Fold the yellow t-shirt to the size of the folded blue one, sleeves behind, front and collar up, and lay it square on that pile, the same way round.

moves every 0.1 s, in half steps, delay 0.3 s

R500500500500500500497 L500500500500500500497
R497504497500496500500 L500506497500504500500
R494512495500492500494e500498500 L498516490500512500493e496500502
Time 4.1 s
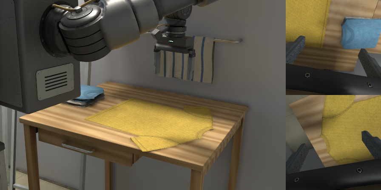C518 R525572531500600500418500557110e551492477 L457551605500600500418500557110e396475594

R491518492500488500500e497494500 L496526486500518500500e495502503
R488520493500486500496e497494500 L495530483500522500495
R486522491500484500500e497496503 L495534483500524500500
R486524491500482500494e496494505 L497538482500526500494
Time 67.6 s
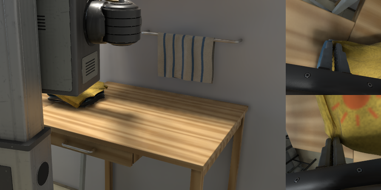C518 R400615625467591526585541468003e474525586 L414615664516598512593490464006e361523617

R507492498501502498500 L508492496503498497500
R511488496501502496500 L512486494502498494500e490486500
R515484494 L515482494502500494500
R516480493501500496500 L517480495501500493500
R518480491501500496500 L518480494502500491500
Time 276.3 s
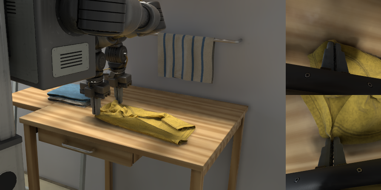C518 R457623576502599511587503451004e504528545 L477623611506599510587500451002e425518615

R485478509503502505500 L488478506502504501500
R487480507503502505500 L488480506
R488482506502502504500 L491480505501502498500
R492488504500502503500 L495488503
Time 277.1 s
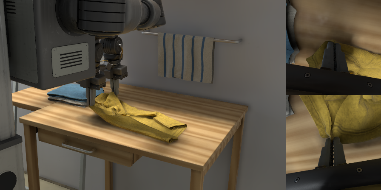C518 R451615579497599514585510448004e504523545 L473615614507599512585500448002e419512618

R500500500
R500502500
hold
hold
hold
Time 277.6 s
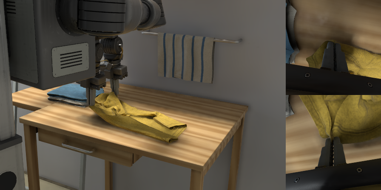C518 R451615579497599514585510448004e504523545 L473615614507599512585500448002e419512618

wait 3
R493492502503500503500 L493492502
R487484507505502504500 L488484506501502498500
R482478509506502505500 L482478509
R480476509508502506500 L482476509501502498500
R480474509508502506500 L482476509503502500500
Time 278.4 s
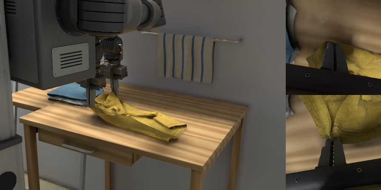C518 R451615579496599515585511448004e504524545 L472615614507599512585500448002e419511619

R481474510508502506500 L482474509504502498500
R478472511508502506500 L481472510
R478472511508502506500 L480472509503500497500e478472505
R480472509508502506500 L481472508504502498500
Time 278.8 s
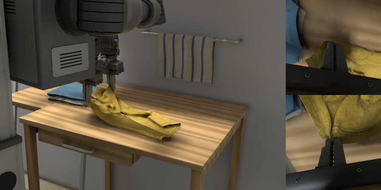C518 R447610581493598520583517447004e505522545 L469610616508599513584500446002e414507621

R482474509508502506500 L482474506504502498500
R484474507508502506500e500484500 L487474507
R484476507508502506500 L487476507504502498500
R484478507506502505500 L488478506
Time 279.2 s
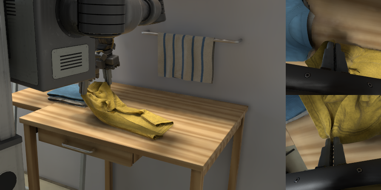C518 R443604583489596525582523447004e505520546 L465604618510598516584500446002e409502622

R488482506506502505500 L489482504
R493490502 L493488502501500498500
R499496502
hold
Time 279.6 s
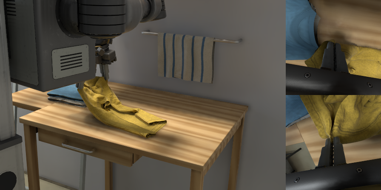C518 R439599585485594530580529447004e505517546 L462599619512598518583500445002e405498623

hold
hold
hold
hold
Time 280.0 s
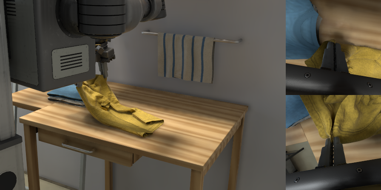C518 R438598585484594532579531447004e505516546 L461597619512597519583500445002e404497623

R509498492 L509498492
R518496484502500501500 L518496484501502498500
R526494477503502503500 L526494477504502498500
R527496476 L530494476505500497500
R529496474503500503500 L531496474505500497500
R529496474503500503500 L530498473
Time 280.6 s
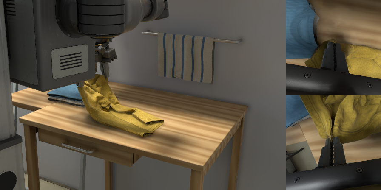C518 R441597583484593532579532447004e507516545 L463597617513597519583500444002e406497623

R533498472502502504500 L534498471501502498500
R535500469503502505500 L538498469501502498500
R541500466503500505500 L541500466
R542500464505500507500 L543500463
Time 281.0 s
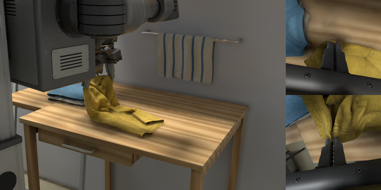C518 R447596578483592535578534448004e515516541 L470596612515596522583500444002e413497620

R542500464505502507500 L543498463e548498469
R543500463505502507500 L545500464e548498467
R545502464504500508500 L545500464500502500500
R543504466504500508500e563514445 L545502464502502501500
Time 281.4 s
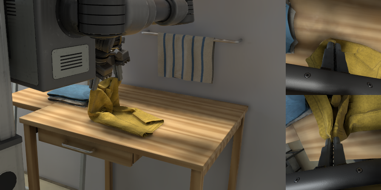C518 R455596571479590537576539448004e527518535 L479596604515596522582500443002e422498615

R543508466504500508500 L545506464
R542512464504500508500 L543512463500502503500
R541516466505500509500 L542516464
R541514469505500509500 L542516467500500503500
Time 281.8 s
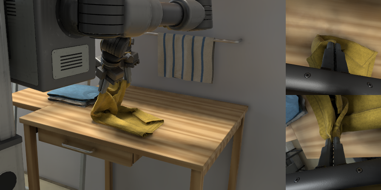C518 R465597563475588540573545449004e540521525 L488597597515596523582501443002e432498608

R540516470504500508500 L539516468500500503500
R538518469505500507500 L538518469500502503500
R534520471505500507500 L537518471500502503500
R531520474505500507500 L533518472500500503500
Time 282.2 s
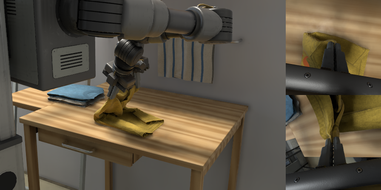C518 R473600556469585543571551450004e552528510 L497600590513597523582503443002e441501600

R530520476505502507500 L531520474500500503500
R529520477503502505500 L529520477
R526520477503500505500 L526520477502502501500
R524518481503500505500 L524518481502502501500
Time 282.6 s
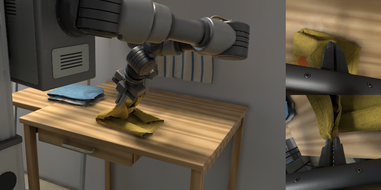C518 R481604550466582546568555452004e560536494 L504604584510597523581505442002e449506592

R514512489 L514512489
hold
R499500502 L499500502500500500500
hold
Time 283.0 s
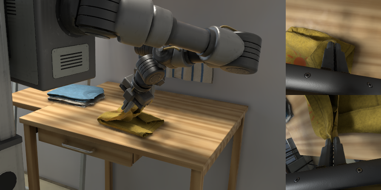C518 R486608546463580548566559453004e563542479 L510608579509597523581506441002e454510584

hold
hold
L501498498
hold
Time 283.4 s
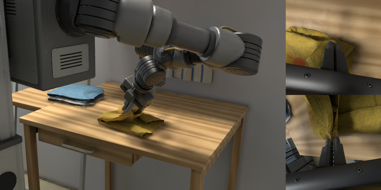C518 R486608546463580548566559453004e564542478 L510608579509597523581507442002e455511583

L500500500
hold
hold
hold
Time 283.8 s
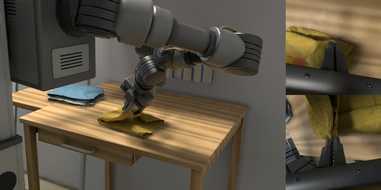C518 R486608546463580548566559453004e564542478 L510608579509597524581507442002e455511583

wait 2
R507504495 L505504494
R514510489502500501500 L512510489498500499500
R520516482503500503500e507506459 L517516485
R520518482502500504500e506506458 L519518487498500499500
R521518484502500504500e504510457 L517518488498500496500e506526489
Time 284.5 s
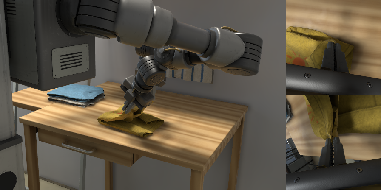C518 R487609546463580548566559453004e564542477 L511609579509597523581507442002e455511582

R520518485503500503500 L517518488e502530494
R517520485503500503500e502514460 L514520489498500496500e503530493
R516520487502500504500 L516520487497500497500e503528490
R517520488502500504500 L514518489498500496500e502524491
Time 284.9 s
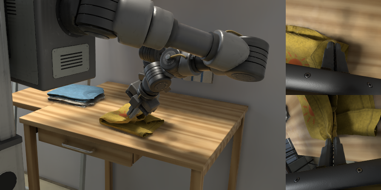C518 R491612542461578549564561454004e565544469 L514612576510597522581505442002e457515579

R514524486503500503500 L512522489498502496500e501528493
R513518490503500503500 L512516492e501524496
R509516492 L509514492498500499500e501522496
R505510497 Le500514497
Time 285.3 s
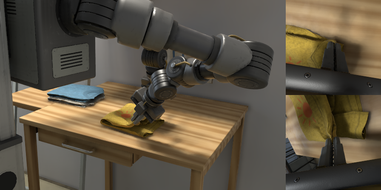C518 R495617539459577550563563455004e565546461 L518617574512597521581502442002e458522577

L503500500
hold
hold
hold
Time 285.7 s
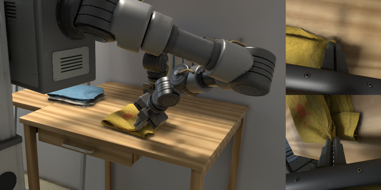C518 R497620538459575551562564455004e565548457 L520619572514597520581501442002e458526576

hold
hold
L499500502
hold
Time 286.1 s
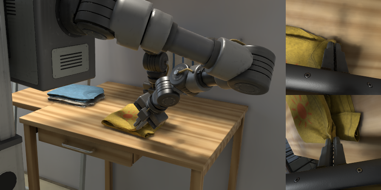C518 R497620538459576551562564455004e565548457 L520620572514597520581500442002e458526576

hold
hold
hold
hold
hold
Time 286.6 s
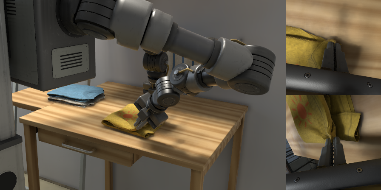C518 R497620538459576551562564455004e565548457 L520620572514597520581500442002e458526576

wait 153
R497500500497500497510 L501502498498500499510
R497502500494500492514 L503504500497500497509
R497502503492500488500 L504504498495500496500
R499502504492500488518 L504502498495500496509
R500502503492500488500 L505502497
R500502503492500488503 L507502495497500497507
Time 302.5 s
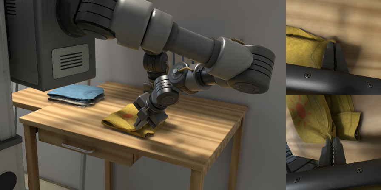C518 R497620538461578549564562454009e565547459 L520620572515597519581499442008e458527576

R502502501490500487500 L508500494495500496500
R504502501490500487500 L508498496494500495500
R509504502489500486500 L509498495494500495500
R516506503487498487500 L511498493492500494500
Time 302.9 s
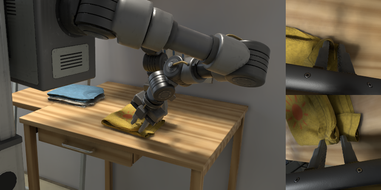C518 R497621538468584544569553451030e565546467 L521621571517597516581496442018e457527577

R520506501487498487500 L511496493494502492500
R523504498487500487500 L508494496495502493500
R523502493490500490500 L505492497494500495500
R527502489492498491500 L503488500495498496500
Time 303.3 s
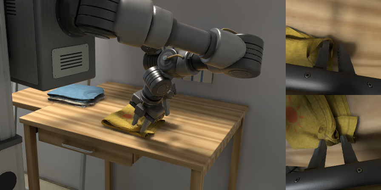C518 R499622539476590537574542447030e564542477 L523620570520597512581490442018e457528579

R532502482492500494500 L503484500497500495500
R535502479492500494500 L503478500497502495500
R535502479492500494500 L502476501497500495500
R531500484494498495500 L500474500497500495503
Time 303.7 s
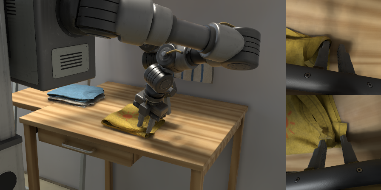C518 R504622538483594531577532445030e564539481 L524619570524597508580485443018e455527582

R526496487494498495500 L497474503
R519492490495500496496 L492474509498500499505
R512484494496500499500 L477472515
R511476496496500499494 L464470525
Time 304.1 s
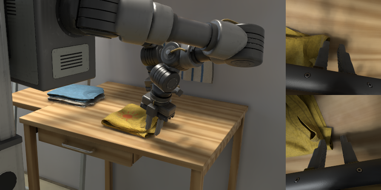C518 R511623534486596526578526444030e565536478 L525614569528596506579480443018e453525586

R508470499497500497500e505468507 L454470535
R507470501e504468508 L450474536500500500505
R507472501497500497500e502474507 L448482538e456478551
R506478499496500499496e501480508 L448490538
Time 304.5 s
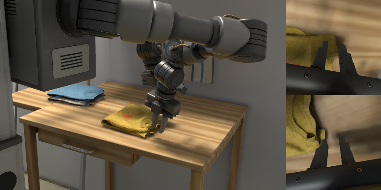C518 R515620532488597522579523443024e566533478 L521608573529596505579479443023e449520593

R503480503 L450496536497500500500
R500486503498498499500 L448502535
R499484507498498499500 L450498539497500500500
R498486506498500499495 L447500540497500500503
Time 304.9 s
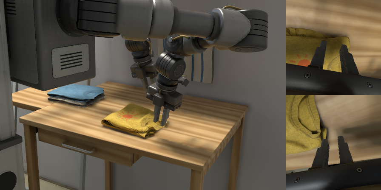C518 R516614532489597521579521443020e567527479 L510604581529596505579479443028e440516603

R498486506498500499500 L446500538497500500500
R497488507498500499500 L446500538497500500500e444492537
R497490507 L444500540497500500500e443492536
R497492507498500499496 L443500541
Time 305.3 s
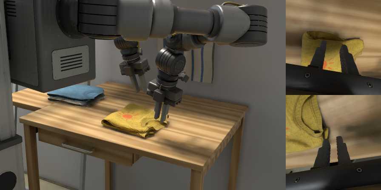C518 R516611533490598519580520443015e566524481 L499604589529596503579478443031e428516613

R495494509497500500500 L442502540497502500500
R494494511497500500500 L446498538
R495496506498500499500 L467500525498500499500
L488500508
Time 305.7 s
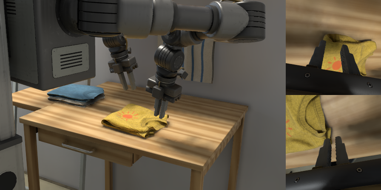C518 R515609534491598518580518443011e566522484 L487604597529596502579477444031e416515620

hold
hold
hold
hold
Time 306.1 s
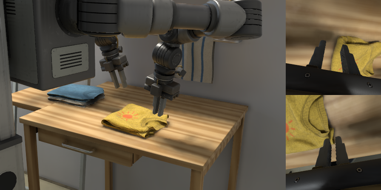C518 R514608536491598517580517443011e565521487 L480604602530595500579475443031e407516624

hold
hold
R500500500
hold
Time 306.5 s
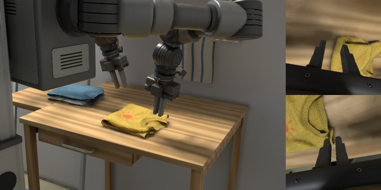C518 R515608536491598517580517443011e565521487 L480604602530595500579476443031e407516624

hold
R485498506498500499503 L501500498499500502503
R468496510497500497506 L503500497500500503500
R459494516498498496500 L505500497500500503500
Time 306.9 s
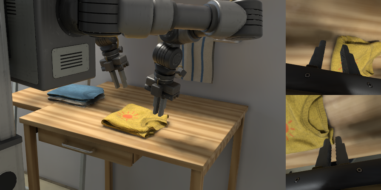C518 R515608536491598517580517443011e565521487 L480604602530595500579476443031e407516624

R458496517498498496504 L504502495499500504500
R455496517498500496500 L504502495499500504500
R452498518497500495504e462484572 L505504494501500506500
R449498518 L506504492
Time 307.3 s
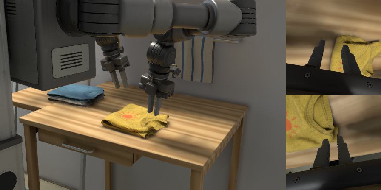C518 R509607538492598516581515443017e562521494 L481604602528596500579477443034e409515624

R450498521495498496504e452474572 L506506492499500504503
R448498522495498496500e448476571 L506506492501498506500
R447498524497500495504e442482569 L508506491501498506500
R447500524497500495500e437474568 L508506491501500506500e522496489
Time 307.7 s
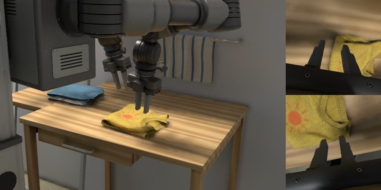C518 R499607542495599514581512443025e554519508 L482605600525597500580479443034e412515622

R447500524497498495500e431472565 L506508489501500506500e523494488
R446500528495498493500e431482560 L508508491501500506500
R444508527495498493505e429502556 L506518487499500507500
R449508528495498493500e431504550 L509512489499498507503
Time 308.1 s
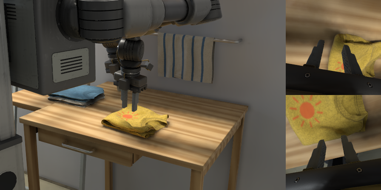C518 R488607547499599511582507443033e542514523 L483606598521598500581483444037e416516620

R450510526497498495500e433504544 L509512489499498507500
R454516522497500495500e432498540 L506518489499500507500
R464516519497500495503e434488534 L506520489501500506500
R470518517497498495500 L506520492
